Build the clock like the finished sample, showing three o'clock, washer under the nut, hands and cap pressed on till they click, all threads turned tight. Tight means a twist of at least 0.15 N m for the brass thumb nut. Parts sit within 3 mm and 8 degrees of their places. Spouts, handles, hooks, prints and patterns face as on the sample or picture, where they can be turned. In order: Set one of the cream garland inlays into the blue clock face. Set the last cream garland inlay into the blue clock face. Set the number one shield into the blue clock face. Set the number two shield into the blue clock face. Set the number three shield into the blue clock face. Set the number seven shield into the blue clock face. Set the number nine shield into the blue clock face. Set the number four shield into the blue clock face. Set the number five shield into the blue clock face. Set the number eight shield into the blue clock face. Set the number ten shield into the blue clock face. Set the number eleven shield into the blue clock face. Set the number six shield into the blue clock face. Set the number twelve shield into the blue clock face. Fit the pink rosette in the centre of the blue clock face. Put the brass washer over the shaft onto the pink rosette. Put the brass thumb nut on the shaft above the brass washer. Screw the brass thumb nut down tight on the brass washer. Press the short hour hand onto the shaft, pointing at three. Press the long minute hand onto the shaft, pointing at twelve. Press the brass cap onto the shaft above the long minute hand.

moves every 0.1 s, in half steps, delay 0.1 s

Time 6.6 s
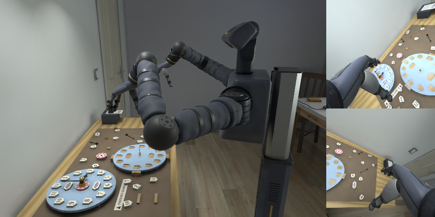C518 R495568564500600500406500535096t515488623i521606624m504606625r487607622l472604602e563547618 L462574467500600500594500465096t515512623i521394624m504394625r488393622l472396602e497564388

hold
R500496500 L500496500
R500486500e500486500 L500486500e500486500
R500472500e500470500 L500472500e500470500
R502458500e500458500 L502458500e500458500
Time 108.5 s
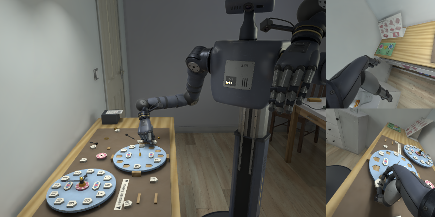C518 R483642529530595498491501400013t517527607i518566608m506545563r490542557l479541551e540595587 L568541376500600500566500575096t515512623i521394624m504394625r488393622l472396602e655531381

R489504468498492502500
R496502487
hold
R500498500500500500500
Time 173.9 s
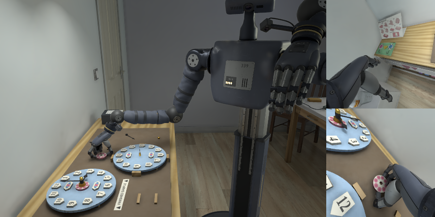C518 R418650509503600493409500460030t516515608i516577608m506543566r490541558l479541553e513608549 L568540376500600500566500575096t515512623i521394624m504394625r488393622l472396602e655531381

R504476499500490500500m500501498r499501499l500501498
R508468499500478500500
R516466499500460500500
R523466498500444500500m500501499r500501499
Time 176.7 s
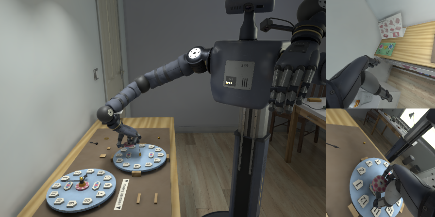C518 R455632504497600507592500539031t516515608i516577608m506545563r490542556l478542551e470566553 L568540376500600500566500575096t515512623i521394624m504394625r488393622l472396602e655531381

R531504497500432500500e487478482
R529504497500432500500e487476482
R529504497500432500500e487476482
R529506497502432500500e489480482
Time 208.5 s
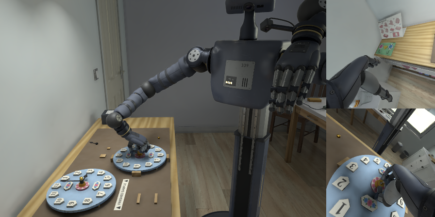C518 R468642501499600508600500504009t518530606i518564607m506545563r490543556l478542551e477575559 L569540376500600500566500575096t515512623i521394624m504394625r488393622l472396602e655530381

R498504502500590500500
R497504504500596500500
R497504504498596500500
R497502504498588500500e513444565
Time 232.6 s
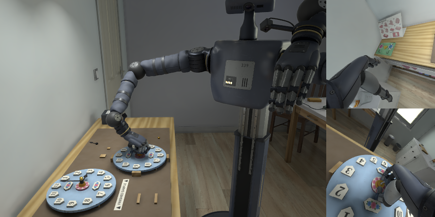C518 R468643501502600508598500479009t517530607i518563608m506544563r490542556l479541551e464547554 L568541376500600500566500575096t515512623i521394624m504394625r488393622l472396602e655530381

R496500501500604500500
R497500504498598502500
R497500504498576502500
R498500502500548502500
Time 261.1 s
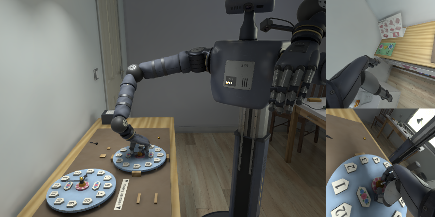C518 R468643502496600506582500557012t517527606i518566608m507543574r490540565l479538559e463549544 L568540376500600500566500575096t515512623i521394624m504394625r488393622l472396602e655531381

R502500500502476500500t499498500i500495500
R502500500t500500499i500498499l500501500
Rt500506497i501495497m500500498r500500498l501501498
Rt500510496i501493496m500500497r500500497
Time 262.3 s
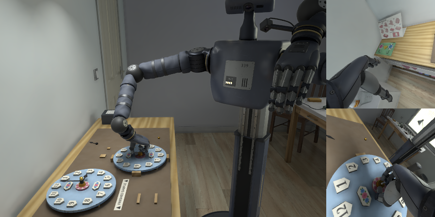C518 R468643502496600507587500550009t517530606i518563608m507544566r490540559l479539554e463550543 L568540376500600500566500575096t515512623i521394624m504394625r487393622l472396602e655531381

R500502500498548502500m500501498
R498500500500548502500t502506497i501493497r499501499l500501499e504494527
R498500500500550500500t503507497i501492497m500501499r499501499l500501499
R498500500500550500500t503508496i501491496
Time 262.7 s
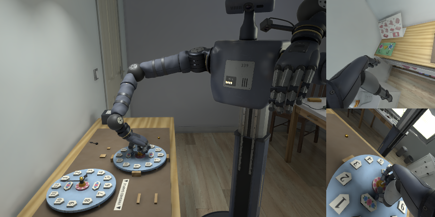C518 R468643502498600508599500515009t516530606i518563608m507544563r490541557l479541552e464549549 L568540376500600500566500575096t515512623i521394624m504394625r488393622l472396602e655531381

R498500500500548500500t503509496i501490495r500501499l500501499
R498500500498548500500t504510495i502489494r500502499
R498500500498550500500
R498500500500550500500e508488534
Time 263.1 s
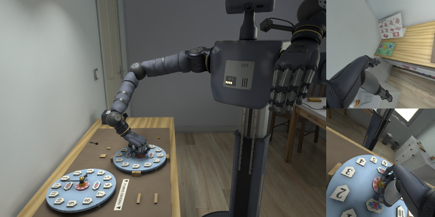C518 R468643502502600508598500479009t515530606i518563608m507545563r490543556l478542551e465549556 L568540376500600500566500575096t515512623i521394624m504394625r488393622l472396602e655531381

R498500500500550500500
R498500500500548500500
R496500499500548500500
R498500502500546500500
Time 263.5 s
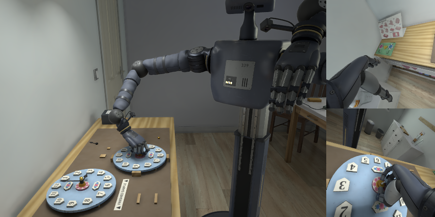C518 R468643502505600507584500446009t514530606i519563608m507545563r490543556l478542551e467547563 L569540376500600500566500575096t515512623i521394624m504394625r488393622l472396602e655530381

R498500502500536502500
R498500502500524502500
R496500499498512500500t507510496
hold
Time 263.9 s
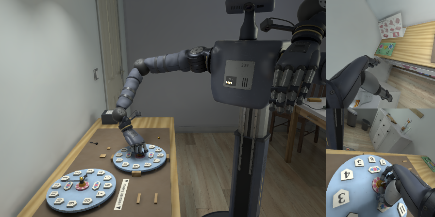C518 R468643502506600506570500428008t513531606i519564608m507545563r490543556l478542551e469545569 L569540376500600500566500575096t515512623i521394624m504394625r488393622l472396602e655530381

R498500502500502500500
Rt508510496
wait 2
Rt505505498i500494497
R498498502t499500500i500499500
Rt500498500i500501500
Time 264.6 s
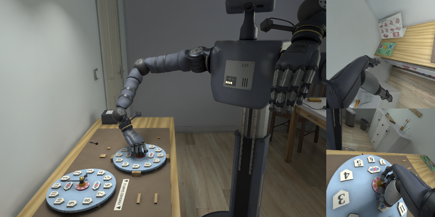C518 R468643502506600506569500428008t513531606i519564608m507545563r490543556l478542551e470545569 L569540376500600500566500575096t515512623i521394624m504394625r487393622l472396602e655530381

R498498500500498500500t500496501i500503500
R498500498500488500500i500503499
R500500498500472500500t500498500
R502500498500450500500i500501500e486504465
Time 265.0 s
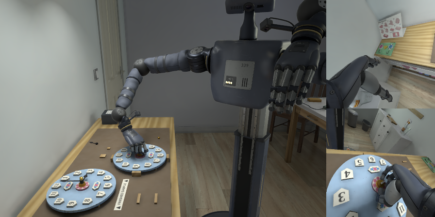C518 R468643502506600506571500430013t513528607i519567608m507545563r490543556l478542551e469545569 L569540376500600500566500575096t515512623i521394624m504394625r488393622l472396602e655530381

R502498498500436500500t504505500i498496500m499499511r500497510l501497509
R503498496500444500500i498495500
R502500498500462500500t504504500i499495500
R502500500500482500500t502498500i500499500
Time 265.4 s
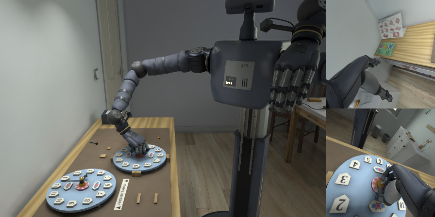C518 R468643501503600507594500465009t516530607i518564608m506543572r490540565l479539559e466547561 L568541375500600500566500575096t515512623i521394624m504394625r488393622l472396602e655531381

Rt501504497i501495497m501500500r500500499l500501499
R502500502t501510495i502489494m500500497r500500497l500500497
Rt501514493i503486492l501500497
Rt501513494i502487493m500500497r500500497l501500497
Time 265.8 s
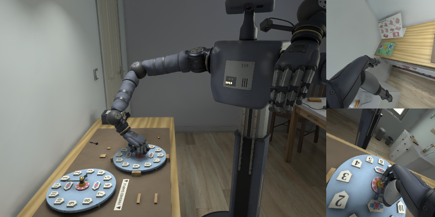C518 R468643501503600507595500470008t517530606i518563608m506544572r490540564l479539558e466548559 L568540376500600500566500575096t515512623i521394624m504394625r487393622l472396602e655531381

Rt501515494i502485493m500500497r500500497
R502500502500506500500t501515493i503485492m500500497l501500498
R500500500500514500500m500500497r500500497l500500498
R500502500500528500500m500500497l500500498
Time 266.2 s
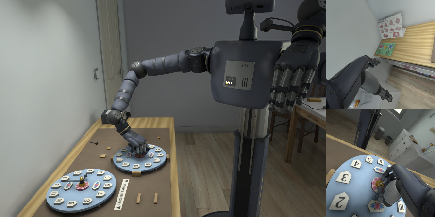C518 R468642501503600507595500468008t516530607i518563608m506544568r490540561l479539555e466547559 L568540376500600500566500575096t515512623i521394624m504394625r488393622l472396602e655531381

R500502502500538500500
R500500502500544500500m500500497r500501498l500501498
R500502502500548500500
R498502502500548500500
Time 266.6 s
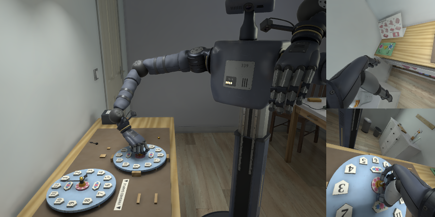C518 R468642501505600507581500442008t513531606i520563608m506544565r490541558l479540553e468546565 L568540376500600500566500575096t515512623i521394624m504394625r488393622l472396602e655531381

R498500502500544500500t507515493m500501499r500501499l500501499
R498500500500534500500
R498502500500522500500
R498502500500512500500t510514493i500484491m500501499r499501499l500501499
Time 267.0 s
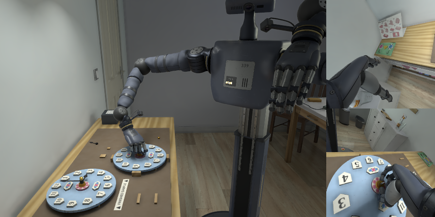C518 R468642502506600505562500422008t510531606i521563608m506544563r490542557l478541552e470544571 L569540376500600500566500575096t515512623i521394624m504394625r488393622l472396602e655531381

hold
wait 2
Rt511515492r500501500
hold
Rt509512495i502488494
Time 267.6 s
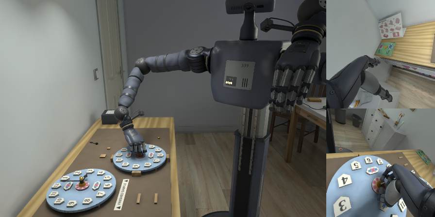C518 R468642502507600505560500420008t511531606i519563608m506545562r490543556l478542551e471544572 L569540376500600500566500575096t515512623i521394624m504394625r488393622l472396602e655531381

R498500500t503504498i500496498
R498498500t499499500i499501500r500499500
Rt499498500i499502500
R498500500498498502500t499496501i500504500
R500502500500482500500t499496500i500504500
R500504500500460500500t502497500m500499503r500499502l500499502e485508467
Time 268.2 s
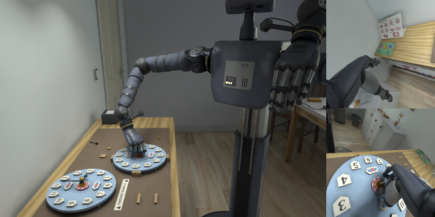C518 R468642502506600505560500420011t511529607i518565609m506545562r490542556l478542551e471544572 L568540376500600500566500575096t515512623i521394624m504394625r487393622l472396602e655531381

R501506496500428500500t504499500m500498507r500499504l500499503
R503506496500406500500t507504500i500495499m500498511r500498510l501497509
R503502496500418500500i500494499r500499508l501498507
R502498498502442500500t503504500e486508453
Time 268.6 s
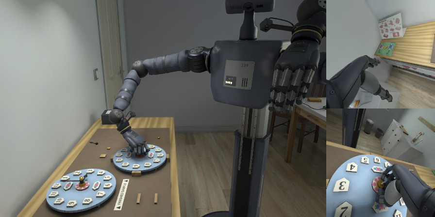C518 R468643501503600507590500457013t514527607i518567608m506543569r490541561l478540555e467547562 L568540376500600500566500575096t515512623i521394624m504394625r488393622l472396602e655530381

R502498500502470500500t501498500i499500500
R502500502t500502498i500496498m500501500r500500499
Rt500507496i501492496m500500497r500500497l501500498
R500500502500500500500t500511495i502489495
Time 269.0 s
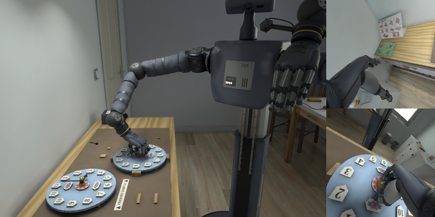C518 R468643501501600508599500483011t518528607i518564608m506543574r490540566l478539559e465548556 L568540376500600500566500575096t515512623i521394624m504394625r488393622l472396602e655531381

Rm500500497r500500497l501501497
R500498500500502500500t501511496i502489495m500500497r500500497
R500498500500508500500m500500497l501500498
R502500500500514500500m500500497r500500497l500500498
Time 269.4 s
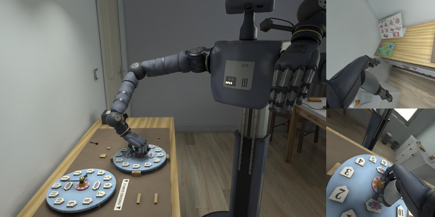C518 R468643501501600508598500482009t517530606i518563608m506543570r490540562l479540556e465548556 L568540376500600500566500575096t515512623i521394624m504394625r488393622l472396602e655531381

R500500500500526500500m500500497l500500498
R500500500500538500500
R500500502500546500500m500500497r500501497l500501498
R500500502498548500500
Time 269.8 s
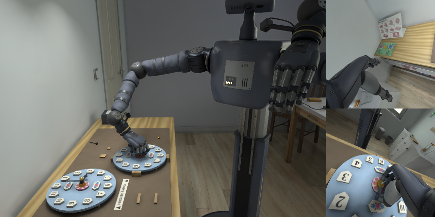C518 R468643501503600508594500465008t515530606i518563608m506543566r490540559l479540554e466548560 L568540376500600500566500575096t515512623i521394624m504394625r487393622l472396602e655531381

R498500500498546500500
R498500500500542500500m500501499r500501499l500501498
R498500502500534500500
R500500502500522500500
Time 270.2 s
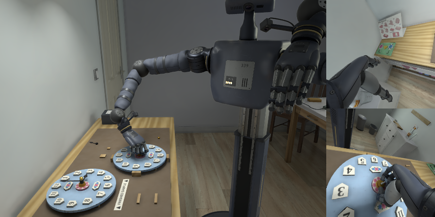C518 R468643501505600506577500436008t513530606i518563608m506544564r490541557l478541552e469546567 L569540376500600500566500575096t515512623i521394624m504394625r488393622l472396602e655531381

R500500502500512500500t507510495m500501499r499501499
hold
hold
Rt506507497i501491496
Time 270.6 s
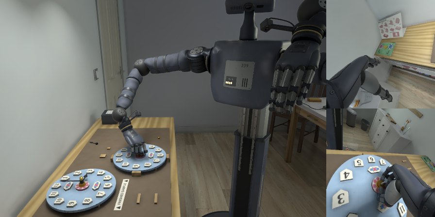C518 R468643502506600506570500429009t512530606i518563608m506545563r489542556l478542551e470545569 L569540376500600500566500575096t515512623i521394624m504394625r488393622l472396602e655531381

R498498500t502503499i500497499
Rt500499500i500501500
Rt500497500i500502500
Rt500496500i500504500
Rt500496500
Ri500503500
Rt502499500i499502499m500499504r500499504l500499503
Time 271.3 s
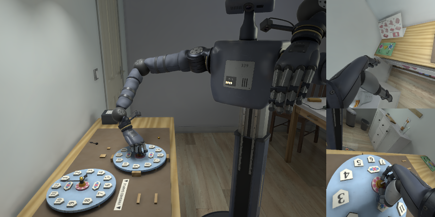C518 R468643502506600506570500428013t512527606i518566608m506545563r489542556l478542551e470545569 L568540376500600500566500575096t515512623i521394624m504394625r488393622l472396602e655531381

R502498500t504500500i499501499m500498507
R502494500t504500500m500499508r501497505l501498506
R500488500t503500500m500500506r500499505
R500480500t502500500m500500505r500500504l500500503
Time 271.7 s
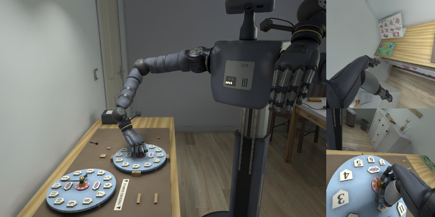C518 R468642501506600506570500428015t515526606i517569608m506543569r490541560l478540554e470545570 L568540376500600500566500575096t515512623i521394624m504394625r488393622l472396602e655531381

R500472500m500500503r500501503l500500502
R502476500m500500502r500500502l500500502
R500484500r500500502
R500492500
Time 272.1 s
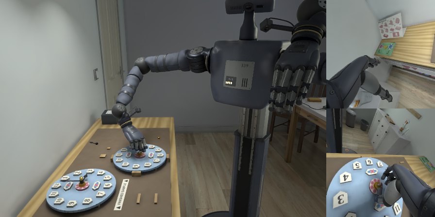C518 R468638501506600506570500428015t517526606i517569607m506543574r490540565l478539558e470543572 L568540376500600500566500575096t515512623i521394624m504394625r488393622l472396602e655531381

Rl501500501
hold
hold
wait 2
Re505514505
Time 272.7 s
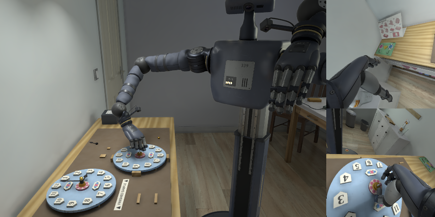C518 R468637501506600506570500428015t517526606i517569607m506543574r490540566l479539560e471543572 L568540376500600500566500575096t515512623i521394624m504394625r488393622l472396602e655531381

Re509520510
Re509520510
Re509516510
Re509516510
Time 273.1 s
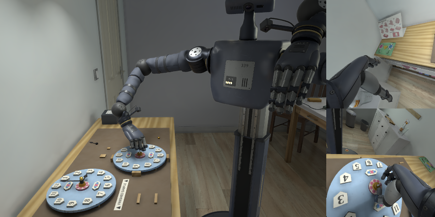C518 R468637501506600506570500428015t517526606i517569607m506543574r490540566l479539560e472546574 L568541376500600500566500575096t515512623i521394624m504394625r488393622l472396602e655531381

Re509520508
Re510520510
Re510518510
Re511522508
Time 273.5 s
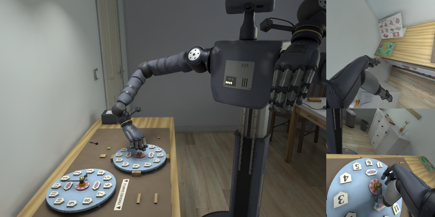C518 R468637501506600506569500428015t517526606i517569607m506543574r490540566l479539560e474550575 L568540376500600500566500575096t515512623i521394624m504394625r488393622l472396602e655531381

Re513526508
Re515528509
Re517532509
Re519536507
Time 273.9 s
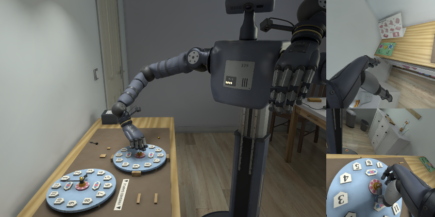C518 R468637501506600506570500428015t517526606i517569607m506543574r490540566l479539560e477555577 L568540376500600500566500575096t515512623i521394624m504394625r488393622l472396602e655531381

Re521540506
Re524544504
Re528550503
Re531556499
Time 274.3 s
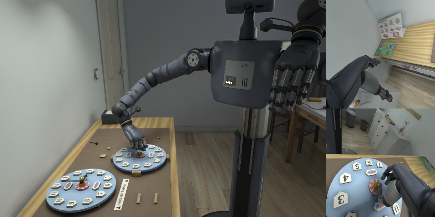C518 R468637502506600506569500428015t517526606i517569607m506543574r490540566l479539560e481564579 L568540376500600500566500575096t515512623i521394624m504394625r488393622l472396602e655530381

Re536562494
Re539564488
Re540566482
R500500498e541568474
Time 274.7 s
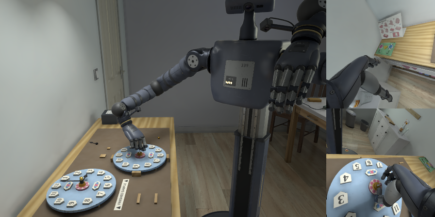C518 R468637502506600505569500428015t517526606i517569607m506543574r490540566l479539560e489577578 L568540376500600500566500575096t515512623i521394624m504394625r488393622l472396602e655530381

Re542566469
Re543562461
Re540556458
R500500500e525534472
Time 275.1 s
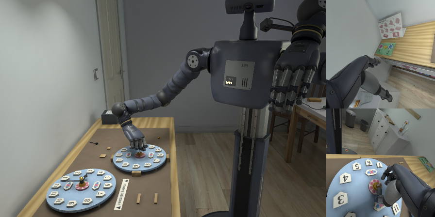C518 R468637501506600505569499428015t517526606i517569607m506543574r490540566l479539560e498591571 L568540376500600500566500575096t515512623i521394624m504394625r488393622l472396602e655531381

Re508512489
hold
hold
R500492500
R498486500500502502500e490486512
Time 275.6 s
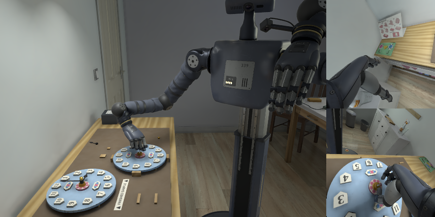C518 R468637502506600506569500428015t517526606i517569607m506543574r490540566l479539560e501595567 L568540376500600500566500575096t515512623i521394624m504394625r488393622l472396602e655531381

R493480505500510502500e488478524
R488478510500520500500t501503500i501497500e498482526
R479480517498536498500t501503499
R472486522498552500500t500502500i500497500
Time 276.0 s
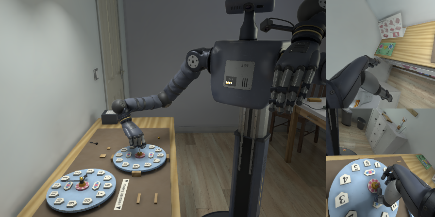C518 R466633502506600505564501423015t517526606i517568607m506543574r490540566l479539560e500592571 L568540376500600500566500575096t515512623i521394624m504394625r487393622l472396602e655531381

R467492525500562500500t500503499i500497499l500500499
R465494527500566500500t500500501i499500500l500499500
R461494528500566500500t500502499i500497499m500500499r500500499l500500499
R463496526500566500500t500499501i500501501m500500501r500500501l500500501
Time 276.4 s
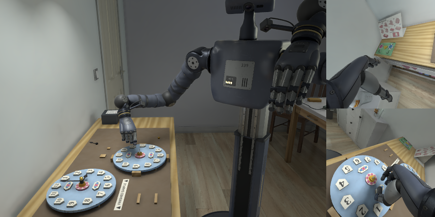C518 R460630507508600502525500403010t517529606i518565607m506543574r490540566l479539559e507593577 L568540376500600500566500575096t515512623i521394624m504394625r488393622l472396602e655530381

R463496526500566500500t500499500r500500501e546520504
R463496528500568500500m500500501r500500501
R463498528500568500500
R463500526500566502500
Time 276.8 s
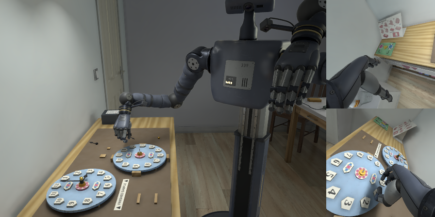C518 R451629513508600497475499403011t517529606i518566608m506543575r490540567l479539560e517597578 L568540376500600500566500575096t515512623i521394624m504394625r488393622l472396602e655530381

R463500526500566502500
R463500526500566500500
R463498526500566500500e524528468
R463500526502568500500
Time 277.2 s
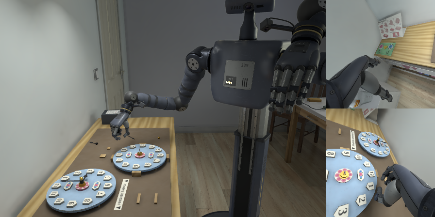C518 R443630519506600493432499427011t517528606i518566608m506543575r490540567l479539560e524601575 L568540376500600500566500575096t515512623i521394624m504394625r488393622l472396602e655530381

R463500526502568500500
R463500524500566500500
R463500524500566500500
R463500526500568500500
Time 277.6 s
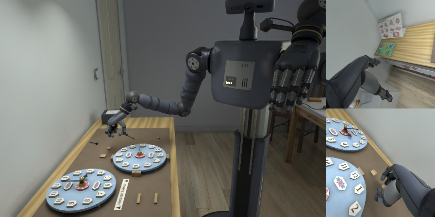C518 R436629524503600492407499463011t517528606i518566608m506543575r490540567l479539560e527607566 L569540376500600500566500575096t515512623i521394624m504394625r488393622l472396602e655531381

R463500526500568500500
R463500524502568498500
R461500524502566498500
R461500524500566500500
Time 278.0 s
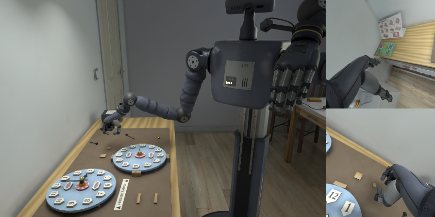C518 R427629531498600491402500519011t517528606i518566608m506543575r490540567l479539560e524611553 L568540376500600500566500575096t515512623i521394624m504394625r488393622l472396602e655531381

R463504524500568500500
R463508524502568500500
R461516524502566498500
R461524524500566498500
